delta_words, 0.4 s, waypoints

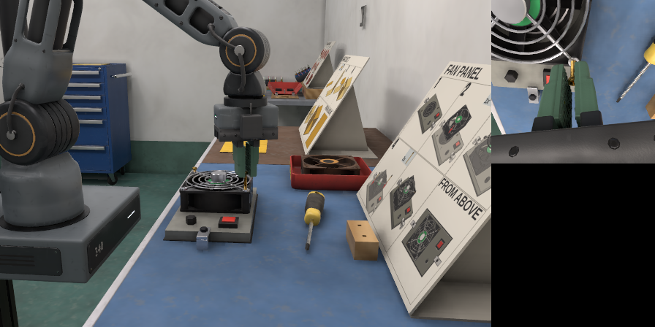R 1 193 724, 0 100 -1, 97 0 23, 8. Base. Camera 288, 0 25 97, 100 -1 0

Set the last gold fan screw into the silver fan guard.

R right 1 down 9 near 1 cw 1 close 8 B501500500
